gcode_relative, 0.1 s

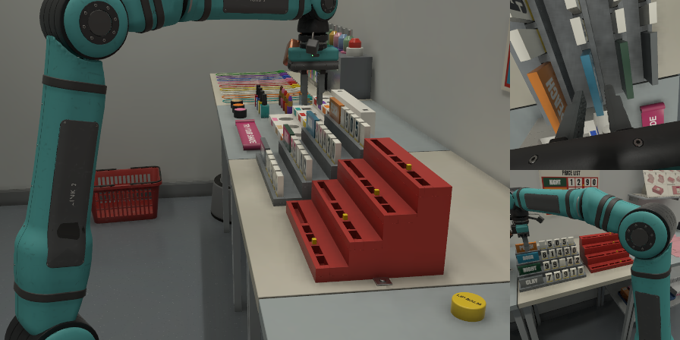R 484 527 163, 0 -1 -100, -95 -30 0, 25. Camera 624 -823 432, -19 93 -31, 98 20 -1

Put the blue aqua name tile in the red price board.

G4 P0
